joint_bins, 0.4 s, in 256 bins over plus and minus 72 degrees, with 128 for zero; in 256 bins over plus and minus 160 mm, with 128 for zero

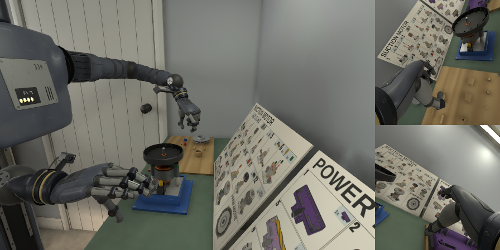R joints -30 12 -23 138 -50 -29 52, 414 -124 126, 76 11 -64, 65 -3 76, 96, tips 15 -12 123, 21 106 124, 4 106 125, -13 107 122, -28 104 102. L joints 84 81 -95 114 97 -44 -19, 467 310 134, 1 -1 -100, -69 72 -1, 33, tips 15 -14 110, 15 -80 110, 7 -43 74, -10 -40 66, -21 -39 60. Torso joints 750. Base. Camera 561 -421 372, -12 95 -28, 99 12 -1

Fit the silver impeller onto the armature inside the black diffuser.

128 128 128 128 128 128 128 255 128 128 128 128 128 128 128 128 128 128 128 128 128 128 128 119 133 128 108 139 135 113 86 128 127 127 128 128 128 127 128 128 128 128 128 128 128 128 128 128 128 128
